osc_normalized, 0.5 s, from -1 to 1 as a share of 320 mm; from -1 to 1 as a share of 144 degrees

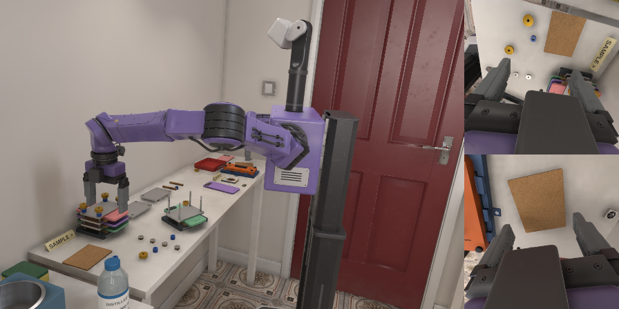R 240 -630 57, 0 0 -100, 11 -99 0, 94. L 549 390 167, 0 0 -100, 98 -19 0, 94. Base. Camera 123 1192 566, 11 -96 -27, -99 -13 6

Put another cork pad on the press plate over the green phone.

[0.027, 0.001, -0.030, 0.000, 0.000, 0.000, -1.00, 0.000, 0.000, 0.000, 0.000, 0.000, 0.000, -0.99, 0.000, 0.000, 0.000]
